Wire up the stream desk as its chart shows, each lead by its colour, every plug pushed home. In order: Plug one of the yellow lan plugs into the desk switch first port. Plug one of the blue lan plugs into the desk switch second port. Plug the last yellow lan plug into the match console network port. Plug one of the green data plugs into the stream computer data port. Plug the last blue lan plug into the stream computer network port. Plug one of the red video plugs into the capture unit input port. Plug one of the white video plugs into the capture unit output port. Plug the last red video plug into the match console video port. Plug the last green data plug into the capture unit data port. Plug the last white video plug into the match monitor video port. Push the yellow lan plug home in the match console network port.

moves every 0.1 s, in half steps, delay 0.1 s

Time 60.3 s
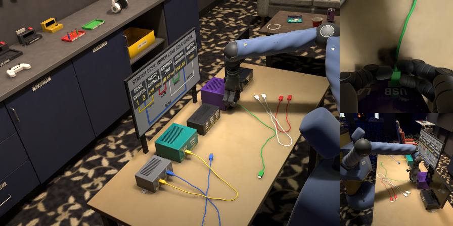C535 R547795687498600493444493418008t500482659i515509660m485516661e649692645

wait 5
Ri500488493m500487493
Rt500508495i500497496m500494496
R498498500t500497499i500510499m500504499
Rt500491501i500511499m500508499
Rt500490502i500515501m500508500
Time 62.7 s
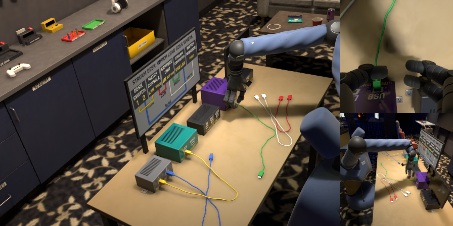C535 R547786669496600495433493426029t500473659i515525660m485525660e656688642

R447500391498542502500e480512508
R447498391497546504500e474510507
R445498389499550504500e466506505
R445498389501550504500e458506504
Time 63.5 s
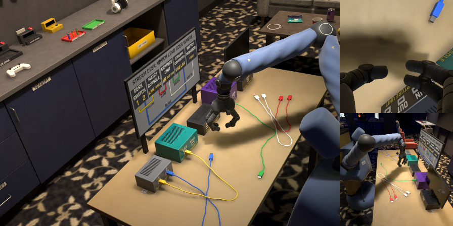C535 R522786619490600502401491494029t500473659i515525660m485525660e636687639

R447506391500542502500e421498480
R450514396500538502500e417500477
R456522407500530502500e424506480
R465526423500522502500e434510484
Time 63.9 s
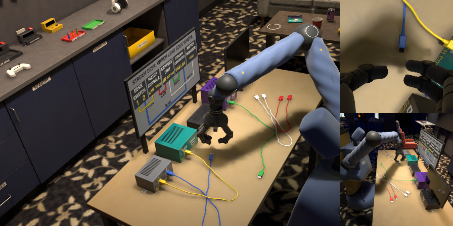C535 R511790597491599506403490523029t500473659i515525660m485525660e618685633

R474526446500514502500
R485518464
R494508480500502500500
hold
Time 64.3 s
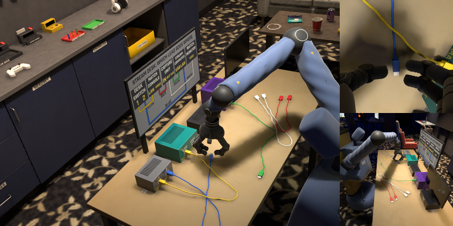C535 R507794588491599507405489529029t500473659i515525660m485525660e610687631

hold
hold
R497518495498498502500
R493538493498496502500
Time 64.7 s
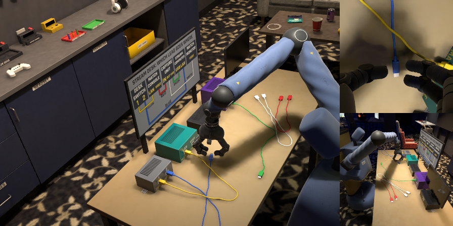C535 R506794588490599507405489529029t500473659i515525660m485525660e610687631

R495540495
R499528496
R500514498i500499500e495506503
R500504498
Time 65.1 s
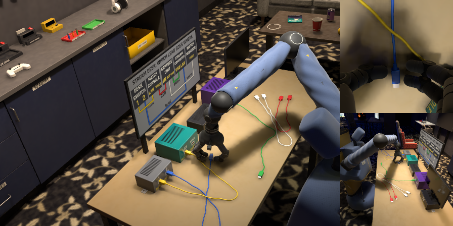C535 R506802588490599506405489528029t500473659i515526660m485525660e607692634

hold
hold
Rt500504500i500496500m500496500
Rt500505500i500495500m500495500
Ri500495500m500495500
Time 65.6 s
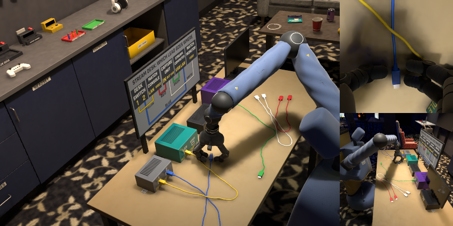C535 R506803588490599506405489528025t500476659i515524660m485523660e607691634

Rt500503500i500495500m500495500
Rt500502500i500495500m500495500
Rt500503500i500495500m500495500
Rt500503500i500495500m500499500
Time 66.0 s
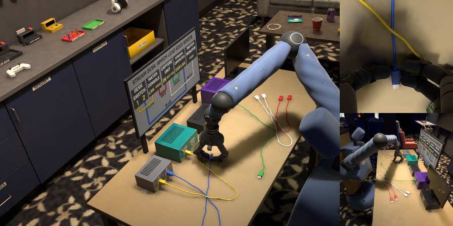C535 R506803588490599506405489528017t500479659i515519660m485518660e607691634

Rt500498500i500495500m500501500
Ri500495500
Ri500495500
Ri500495500
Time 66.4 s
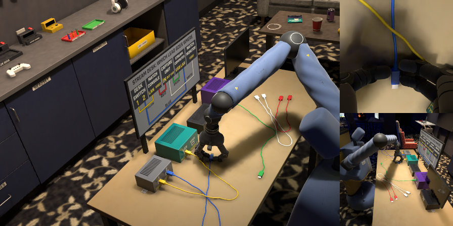C535 R506803588490599506405489528014t500478659i515513660m485518660e607691634

Ri500495500
Ri500495500
Ri500495500
Rt500502500i500498500
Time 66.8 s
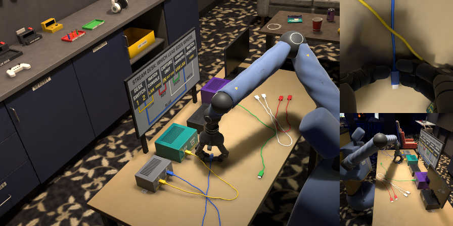C535 R506803588490599506405489528012t500478659i515507660m485518660e607691634

Rt500508497i500496497m500495498
Rt500514493i500492494m500490495
Rt500517491i500488492m500486493
R500494500m500487494
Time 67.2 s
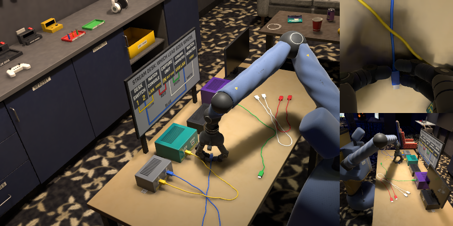C535 R506803588490599506405489528008t500480658i515506660m485516660e607691634

R505472505500498500500t500516491
R511446517500496500500i500487493
R526430540500488500500t500516491
R540432561500478500500e582474509
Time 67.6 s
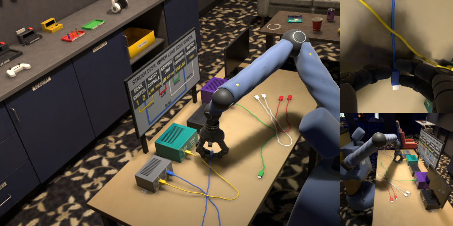C535 R508795591490599505404489525007t500481659i515506660m485515659e615688635

R553454580500472500500e592486519
R559478592500468498500e592506529
R562494596500466498500e591516533
R562496596500464500500e590516531
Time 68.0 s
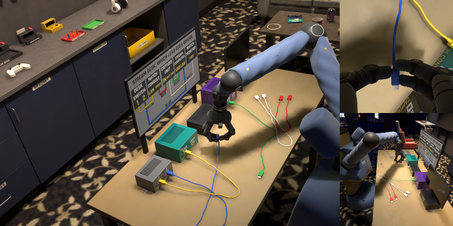C535 R520787610489599502401489503007t500481659i515506660m485515659e636687640

R564496597500460500500e587516526
R564498597502458498500e579516520
R562498596502458498500e572516515
R562496596500458498500e567514512
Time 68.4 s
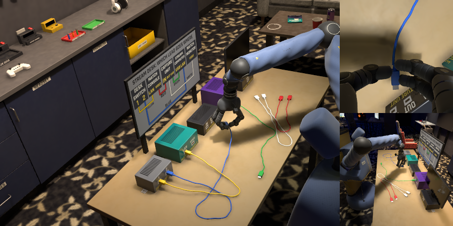C535 R533787629488599499404488476007t500481659i515506660m485515659e651690644

R561496598500456498500e560512508
R562496596500456498500e552508505
R562496596502458498500e545506501
R562496596502460498500e537504499
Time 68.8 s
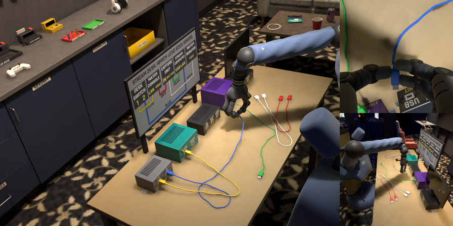C535 R549787654490599494419488443007t500481659i515506660m485515659e668693645

R562496596502462498500e529504498
R561496598502464498500e521502498
R555500599502468498500e508500500
R543506597502472498500e491502504
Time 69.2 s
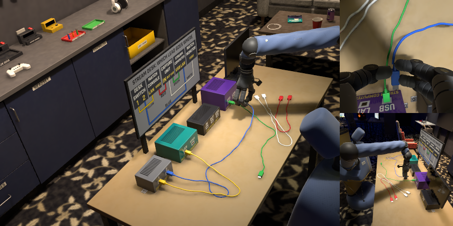C535 R563787676491599491439488422007t500481659i515506660m485515659e674693645

R513520584502476498500e465508511
R482530568502484498500e444512515
R468528545502492498500
R468522524
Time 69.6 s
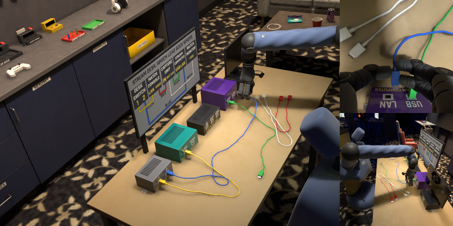C535 R564792694493599489452487413007t500481659i515506660m485515659e665695647

R480510508
hold
hold
hold
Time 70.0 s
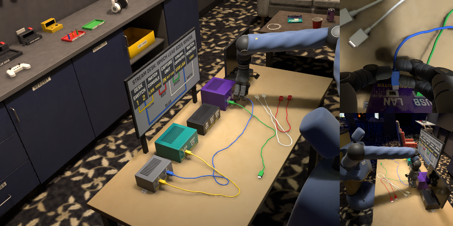C535 R561795696494599490452488413007t500481659i515506660m485515659e662696648

hold
hold
hold
R498496498
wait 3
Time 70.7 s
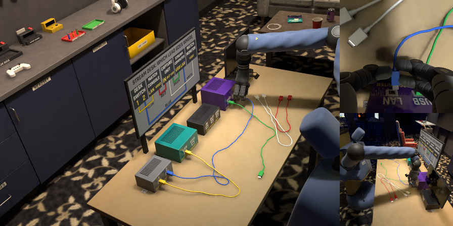C535 R561794696493599490452488413007t500481659i515506660m485515659e662696648

R498496498501510496500
R496498497501520494500
R495500497499522494500
R496500497499520494500
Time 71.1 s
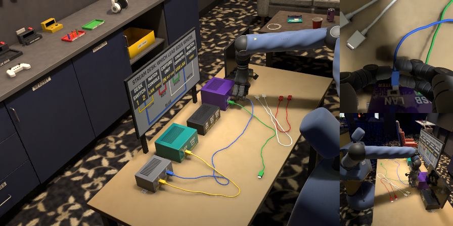C535 R561795696495599491443490418007t500481659i515506660m485515659e661696648

hold
hold
hold
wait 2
R496498501500502498500
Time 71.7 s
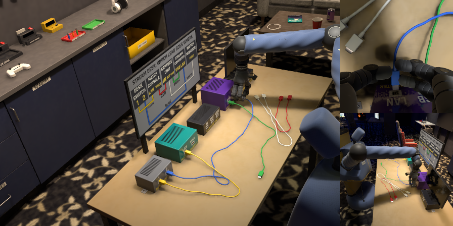C535 R560795696497600491438491422007t500481659i515506660m485515659e659697649

R491498502498502498500
R489498504
R491496504
R491496502
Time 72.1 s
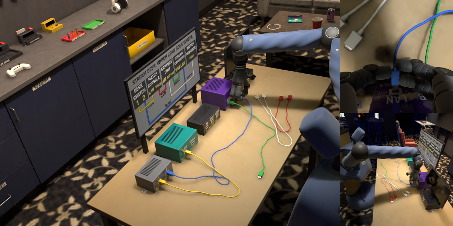C535 R559795697498599490437491423007t500481659i515506660m485515659e656697649

R491496502
R489496504
R489496504
R489496504t500517490i500486492m500487494
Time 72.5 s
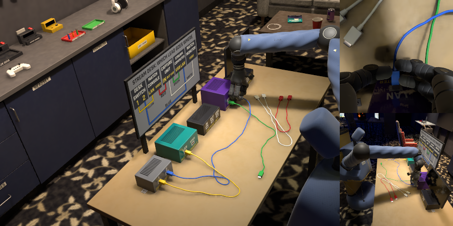C535 R557795698498599490437491423007t500481659i515506660m485515660e652697649

R489496506
R486496507
R484496509
Re472498498
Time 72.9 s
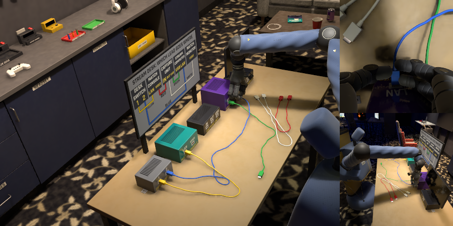C535 R556795699497600491438491422007t500481659i515506660m485515660e653698649

R498498498500500500500
hold
hold
hold
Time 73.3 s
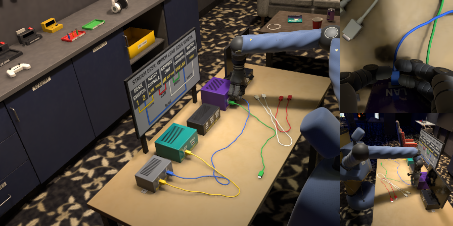C535 R556796699495600492440491421007t500481659i515506660m485515660e654697649

hold
hold
R500496498500500500500
hold
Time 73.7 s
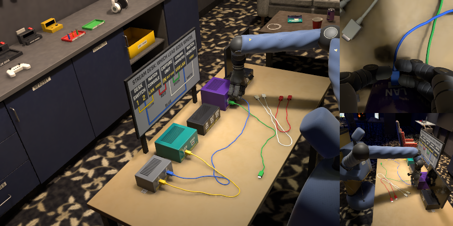C535 R556796699494600492440490420007t500481659i515506660m485515660e656697649

hold
hold
R500496498500500500500
hold
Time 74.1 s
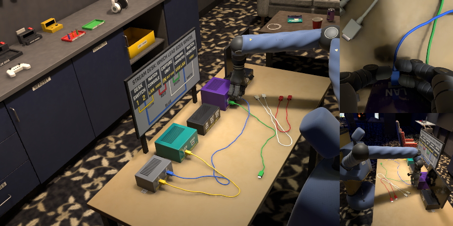C535 R556796699494600492440490420007t500481659i515506660m485515660e656697649

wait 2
Rm500487493
Rt500515492i500490494m500490495
Rt500506496i500502497m500498497
Rt500498499i500511499m500505500
Rt500495499i500511499m500507500
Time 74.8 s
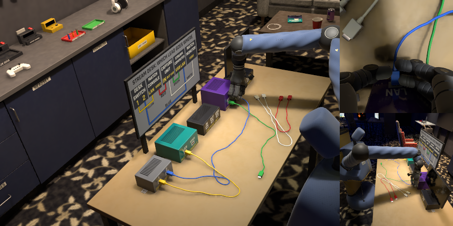C535 R556796699494600492440490420007t500481659i515507660m485515660e656697649

Rt500494500i500515501m500506500
Ri500509501m500505500
Rt500499501i500504501
hold
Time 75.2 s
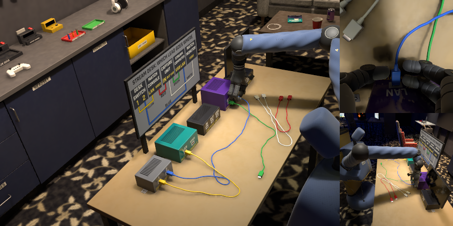C535 R556795699494600492440490421024t500476658i515522660m485523660e656697649

R503498496500498498500t500501500
R507496497500492500500
R509496498500484502500m500499500
R507498497501482504500m500498500
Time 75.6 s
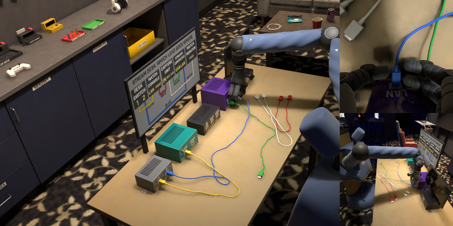C535 R557796699495600492442490419024t500477659i515522660m485524660e656697649

R503498496501488504500
R500496498500494502500
hold
hold
